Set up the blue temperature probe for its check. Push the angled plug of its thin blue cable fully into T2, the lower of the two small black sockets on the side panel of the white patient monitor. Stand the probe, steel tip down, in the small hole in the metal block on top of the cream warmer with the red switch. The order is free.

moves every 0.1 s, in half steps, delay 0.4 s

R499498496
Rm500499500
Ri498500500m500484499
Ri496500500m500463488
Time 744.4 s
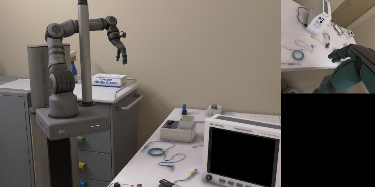C514 R474578741500600500545500411081t513490603i518589604m503590605e394541721

Ri496500500m501453468
Ri497500500m502465463
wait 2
Rm500499494
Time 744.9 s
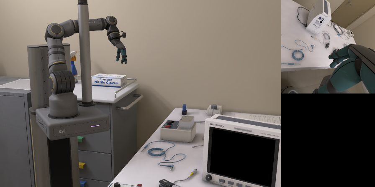C514 R474578741500600500545500411073t513490603i515589604m503561599e394541721

Rm500500496
R476486510501496496500t500506501i500495501
R441468529502490490500t500511501i500489501e459494475
R406448544502486484500t500512501i500487501m500500499e437496462
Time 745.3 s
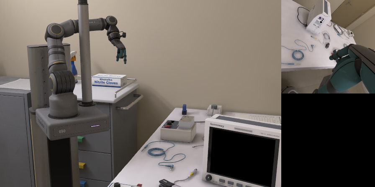C514 R474578741500600500545500411060t513490603i513589604m505536566e394541721

R391438548505484479500t500512500i500487500e430500457
R394430544510486477500t500512500i500487500
R398422541514488474500t500512500i500488500
R405414536520492473500t500512500i500488500e451506462
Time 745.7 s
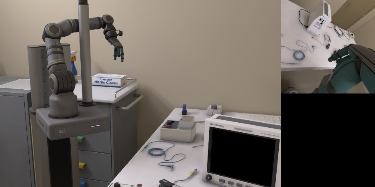C514 R468575744504600500548499412048t513497605i513580605m505536563e391541719

R410408530525496472500t500510500i500495500e461504465
R417406527529500470500t500508500i500495500
R421408528531500468500t500501499i500495499e473508481
R413420527530498466500t501513496i502482495m500500498e469512477
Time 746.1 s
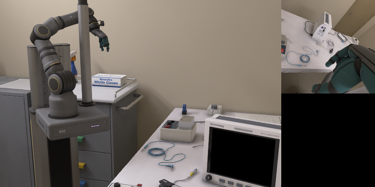C514 R452564752516598506555496416029t513510605i513566605m505536562e379542712

R402436521526496464500t500501500i500498500m500501500e463514466
R389452501524494465500t501514497i501490497m500500499e449520449
R380466475521492467500t499496501i498508502m500500501e440530434
R388476442522494473500t499496501e435538415
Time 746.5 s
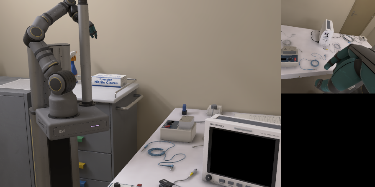C514 R435546759536590525556501417014t513520604i513557605m505536562e372543706

R404484414525496482500i499508502
R430490392526500490500
R459496376525504496500
R488504369524508502500
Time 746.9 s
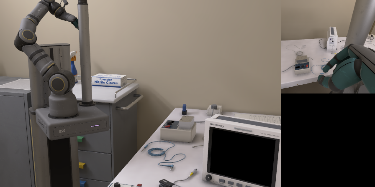C514 R416537759552576540559501420005t513527603i513552604m505537562e364546698

R517510369521514509500e487540413
R540518375516518515500e497530429
R557526381511522518500e501524443
R570534392507524519500e502518460
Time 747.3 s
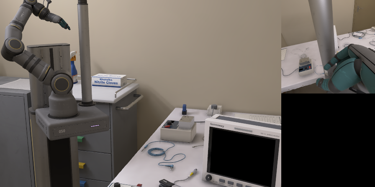C514 R405535743557566550560509421012t512522604i513557605m505537562e355554679

R579540399503526521500e502512472
R586548406500528524500e504500486
R591552413496528526500e507490497
R595558422494530525500e509480507
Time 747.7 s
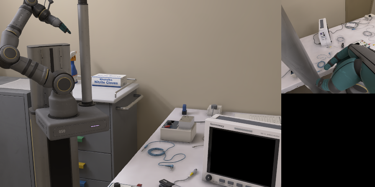C514 R411538719557564552551523417013t512522604i513557605m505537562e353561665

R598562428492530525500e516468517
R601564437492530527500e520456527
R602566441490530527500e529444535
R605568448490530525500e540434543
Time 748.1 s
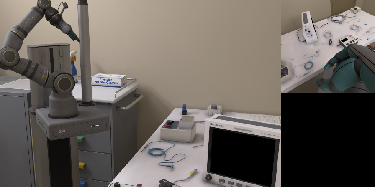C514 R426547703555571544533530411013t512522604i513557605m505537562e354561661

R606572454490530523500e553426547
R608574458491530521500e567422551
R608576460491528519500e581422551
R605580462493528517500e593428549
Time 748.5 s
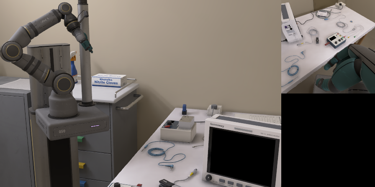C514 R444558692549581531512529405013t512522604i513557605m505537562e358555664

R601582461496526515500e604434545
R599586461496526514500e613444540
R595588460496526512500e622452535
R591594460494524509500
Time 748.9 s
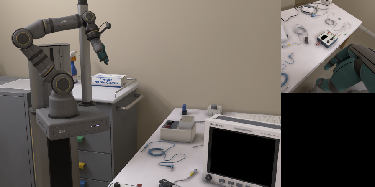C514 R460569686543588520494525403013t512522604i513557605m505537562e368541672

R587596459495524507500
R583600459495522507500
R580602458497524506500
R576606457495522503500
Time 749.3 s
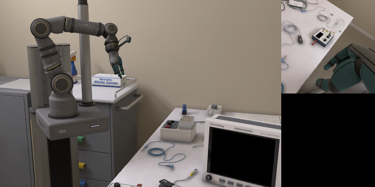C514 R479586679537592510475520405013t512522604i513557605m505537562e388531680

R571608459495522503500
R567610458494520501500
R565612458494520501500e624548511
R561614457492518499500
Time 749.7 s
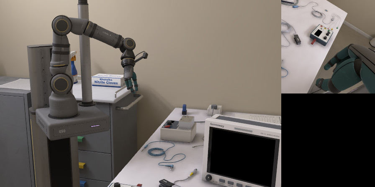C514 R494604672533594503461516409013t512522604i513557605m505537562e411528684

R559616459492518499500
R557616458490518498500
R555618458490518496500
R553620460488516496500
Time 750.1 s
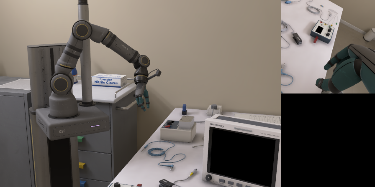C514 R506623666532595495450512415013t512522604i513557605m505537562e433533685

R549620459489516494500
R547622461489516494500
R543622460489518492500
R531600468491514494500
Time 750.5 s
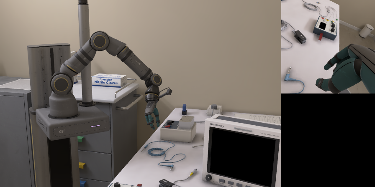C514 R516640660532594487442508419013t512522604i513557605m505537562e453546688

R515560480
R504522490498504498500
R499504496
hold
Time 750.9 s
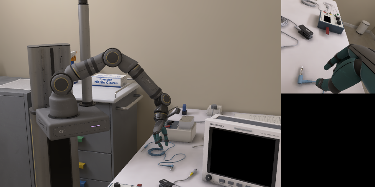C514 R526664653533591476433505426013t512522604i513557605m505537562e466566689

hold
hold
hold
R499498496
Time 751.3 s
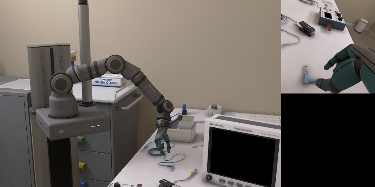C514 R527669651533590473431504428013t512522604i513557605m505537562e470574688

hold
hold
hold
R501504496
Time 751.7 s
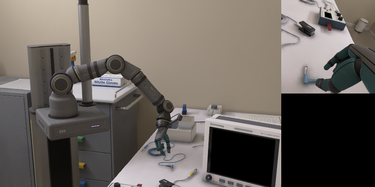C514 R527669651533591474431504428013t512522604i513557605m505537562e470574688

R514526486500498500500
R528550476
R530558476
R519550483
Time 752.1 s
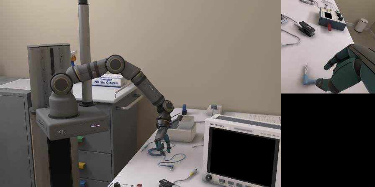C514 R527669651533591474431504428013t512522604i513557605m505537562e470574688

R507534493
R501526496
R500520500
R498516500
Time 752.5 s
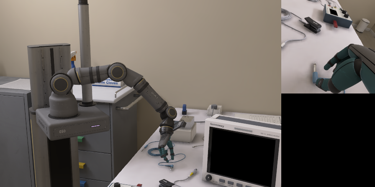C514 R531677647533591474432504427013t512522604i513557605m505537562e472582686

hold
R498502500502498500500
hold
hold
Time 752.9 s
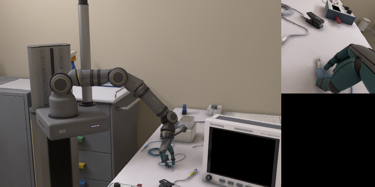C514 R532681647533591474432504427013t512522604i513557605m505537562e473588686

hold
R500504498t500505500i499496500
hold
Ri500496500
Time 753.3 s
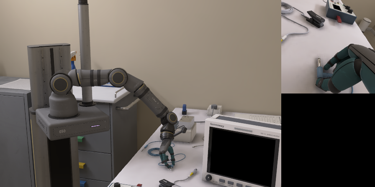C514 R532682647533591474432504427012t512522604i513557605m505537562e473589685

R500506500t500504500i500495500
Ri500495500
Rt500504500i500494500
Rt500504500i501493500
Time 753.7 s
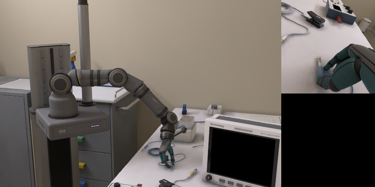C514 R532682647533591474432504427009t512525604i513556605m505537562e473589685

Rt500502500i501493499
Rt500501500i501494499
Rt501505498i501492497
Rt501510497i501489496m500500497
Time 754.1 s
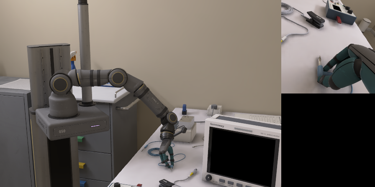C514 R532682647533591474432504427004t513528604i513553606m505537562e473589685

Rt501512496i502487496
R500502502i502489496
R500498502m500500497
R500488500
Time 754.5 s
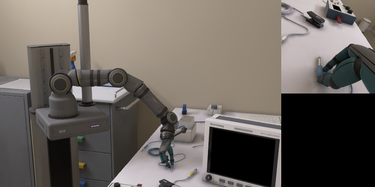C514 R532682647533591474432504427002t513529605i513550606m505537562e473589685

R500476498500500498500m500500497
R498462498t501508498i501492498
R498452500t501505499i500495499m500500498
R498448500
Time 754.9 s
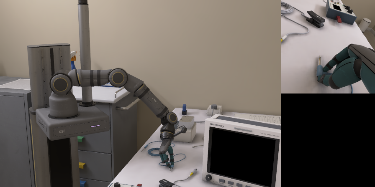C514 R532682647533591474432504427001t513529604i514549606m505537559e473589685

R498452498
R498468498
R498484498
hold
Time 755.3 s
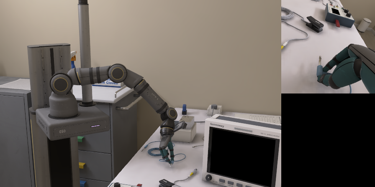C514 R532677647534591475432505426001t513529605i513550606m505537556e472584686

hold
hold
R507486495500486500500
R514470490500470500500
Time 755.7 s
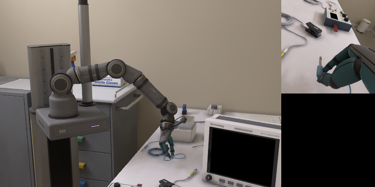C514 R532670647534591475432505427002t513529605i513550606m505537555e471578686

R520458487498458500500e485448496
R521456485498456500500
R523458485498456500500
R523458485498456498500
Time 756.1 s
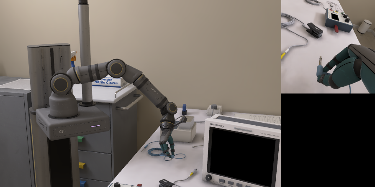C514 R533669647535591476435505424002t513529605i513550606m505537555e471578686

R523456485498454498500
R523456485498454498500
R522456487498456500500
R520458487498456500500
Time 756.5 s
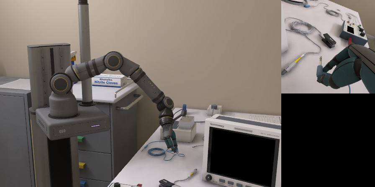C514 R537662645540590485458504409002t513529605i513550606m505537555e468569685

R521458485498456500500
R523458483500456500500
R523456485500456500500
R525456486498456498500
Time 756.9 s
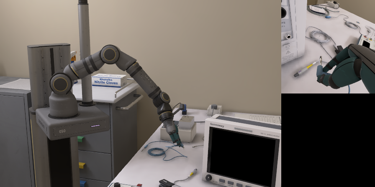C514 R541655643544590495481503402002t513529605i513550606m505537555e465562684

R523458485498456498500
R525458486498456498500t499506498m500500501
R525460484500454500500
R525462484500456500500
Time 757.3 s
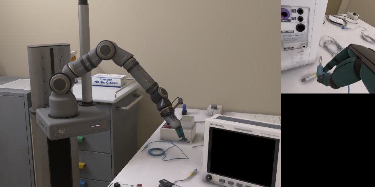C514 R545647641543590507512502401002t513529605i513550606m505537555e461556680

R525466484500460500500t500506498i501494498
R527470482498466498500
R531476481498476498500t501507498i501493498
R534482479t501506498i501495498
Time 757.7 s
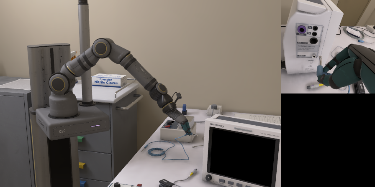C514 R550640639540590518538501408002t513529605i513550606m505537556e458553674

R525490484
hold
hold
hold
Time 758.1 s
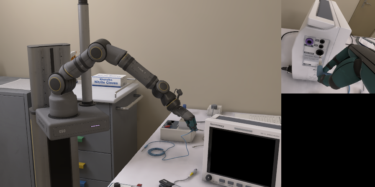C514 R555635637537590524555500417001t513529604i513550606m505537556e455554661

hold
hold
R503498494502502502500
R507498491502504502500
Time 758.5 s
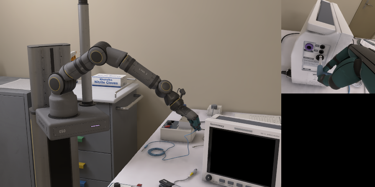C514 R558634635537590524556500417001t513530604i513550606m505537556e456557658

R512500490
R512500490
R511498492500502500500
R512498490
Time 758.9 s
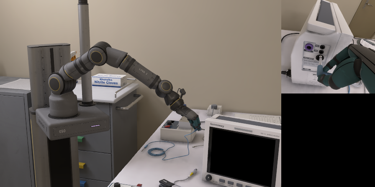C514 R558634635536590525555500417001t513530604i513550606m505537556e456557658

R514498490
R514498488
R514498488
R514498488
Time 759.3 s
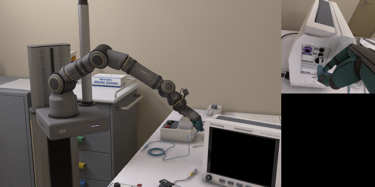C514 R560634633536590524554501416001t513530604i513550606m505537556e457560656

hold
R507498493t501508498i501495499
R503498496t501509497i501494498m500500499
Rt501510497i501493498m500500498
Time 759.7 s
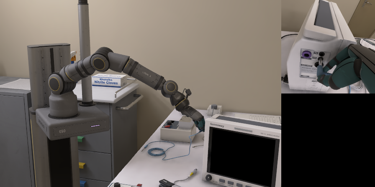C514 R563634632536590524554501416002t513529604i513550605m505537556e458563655

Rt501512497i501492498
Rt501516495i502488496
Rt503526488i504477489e503498509
Rt505536479i507468480e508494524
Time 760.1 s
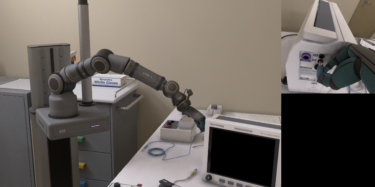C514 R564634631536590524554501416002t513528604i513549605m505537556e459565655

Rm500501499e513492534
R500498500e516494537
Rt507534480i507468480e514496539
Rm500500499e514498537
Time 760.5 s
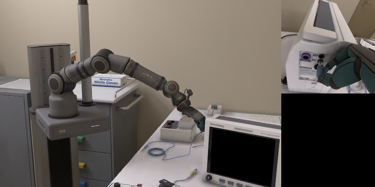C514 R564634631536590524554501416000t512530604i514548605m505537554e459565655

Re514500537
Re515502533
Re513504534
Rt506530484i506472484e513506532
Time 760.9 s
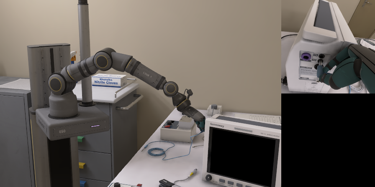C514 R564634631536590524554501416000t511531604i514548605m505538553e461563661

R498498500t502514495i502487495
R496498501t500499500i500501500
R493498503494502489500t500499500i500501500
R491498503485508477500t500498500i500501500
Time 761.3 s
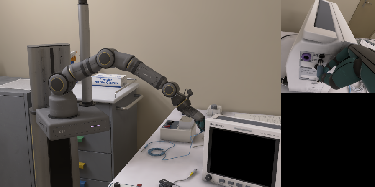C514 R564634631536590524554501416000t511531604i513548605m505538553e463563667

R489498504479512468500t500498500i500501500
R491498505477514464500t500497500i500502499
R491498503476512462500e512512575
R491498503476514462500e514526575
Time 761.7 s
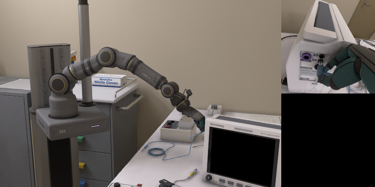C514 R564634631539589522553498415003t512529604i513551606m505538553e464563670

R491498503474514461500t500499500m500500501e517538574
R491498503473514463500t501499500m500499504e517552574
R491498503473514463500e516558563
R491500503473514463500m500499506
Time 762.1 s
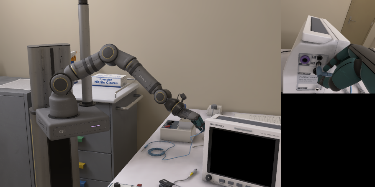C514 R563634631557582509545478413006t511527604i513553605m505538553e465562682

R491502503474514461500
R493502503475512464500m500501503
R498502502482510473500m500500502
R503500496m500500502
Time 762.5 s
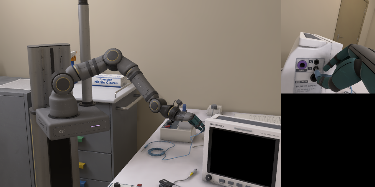C514 R563633632576565490528454416007t512526604i513553605m505537556e467569694

R505500493
R505500493500500498500m500500502
R505500495
R505500495
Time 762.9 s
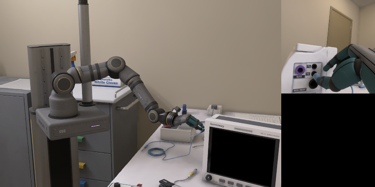C514 R562633632586546477512439422007t512525604i513553605m506536560e469580699

R507500493
R509500493t501503500
R509500491
R509502491t502504500
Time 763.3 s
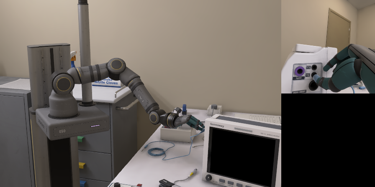C514 R563633631586545476511438422008t512524604i513553605m506536562e470582699

R512502490t503505500
R514504490t503506500
R514504488t503507500
R516504488t504509499
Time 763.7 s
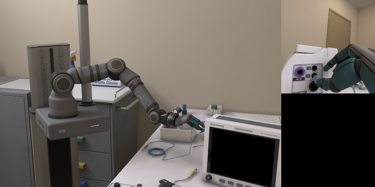C514 R563632631586545476511438422010t511522605i513553605m506536563e470582698

R518504487
Rt504511498
R520506487t505512498
R522506487t505513498
